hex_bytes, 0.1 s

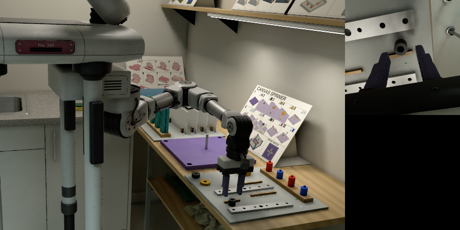R 233 586 1216, 0 100 -1, -93 0 -37, 42. Base. Camera 644, 2 27 96, 100 -6 0

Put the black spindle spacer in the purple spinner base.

7FF7E883681A7E17FE9DC800800800
